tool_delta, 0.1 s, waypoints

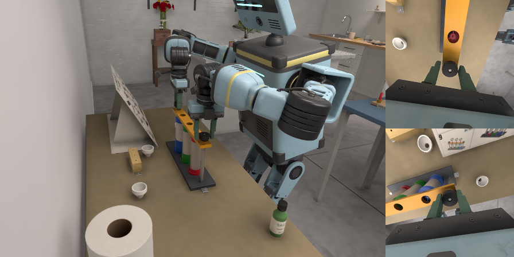R -47 416 1064, -1 100 1, -28 -1 96, 33. L 56 413 780, 0 100 0, 98 0 22, 43. Base. Camera 1513, 2 45 89, 100 -4 0

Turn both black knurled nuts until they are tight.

R500500498499500500490 L499500500500500461500 B499500500
